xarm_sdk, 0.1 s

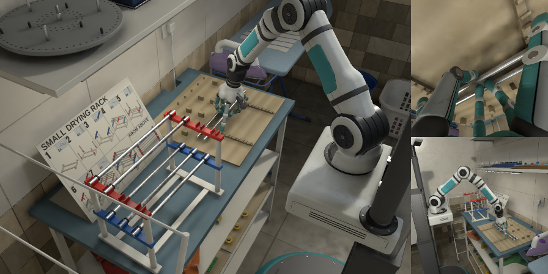R 587 -248 893, 17 0 -98, 98 3 17, 19, tips 0 -18 146, 113 -37 129, 10 14 147, -10 14 146, -113 -37 129. Base. Camera -2 918 1921, 38 -64 -67, -86 -51 0
arm.set_servo_cartesian([586.8, -248.1, 892.7, 170.0, 0.1, 91.5])
arm.set_gripper_position(105)
arm.move_thumb(0.0, -17.7, 146.3)
arm.move_index(112.8, -36.7, 129.1)
arm.move_middle(10.1, 14.4, 146.5)
arm.move_ring(-10.5, 14.4, 146.2)
arm.move_little(-113.1, -36.8, 128.8)
base.move(0.0, 0.0, 0.0)

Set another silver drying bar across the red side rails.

arm.set_servo_cartesian([587.7, -248.3, 889.7, 169.9, 0.1, 91.5])
arm.set_gripper_position(62)
arm.move_thumb(0.0, -13.9, 146.3)
arm.move_index(113.0, -36.8, 128.8)
arm.move_middle(7.2, 10.5, 146.5)
arm.move_ring(-8.4, 11.5, 146.2)
arm.move_little(-113.0, -36.8, 128.8)
base.move(-0.2, 0.2, 0.0)
